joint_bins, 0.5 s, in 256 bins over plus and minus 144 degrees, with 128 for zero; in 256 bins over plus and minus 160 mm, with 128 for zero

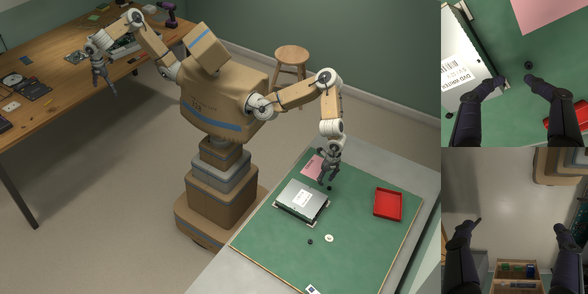R joints -3 146 9 97 -78 55 21, 309 -468 268, 0 0 -100, 0 100 0, 126, tips 0 -74 146, 0 74 147. L joints 39 138 -67 113 -58 27 59, 72 624 93, 0 0 -100, -93 38 0, 30, tips 0 23 146, 0 -23 146. Torso joints 393. Base. Camera 1207 914 1386, -57 -43 -70, -59 81 -2

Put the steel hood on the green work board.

128 128 128 128 128 128 128 255 128 128 128 128 128 128 122 127 133 130 132 128 97 60 128 128 128 128 128 128 128 128 128 128
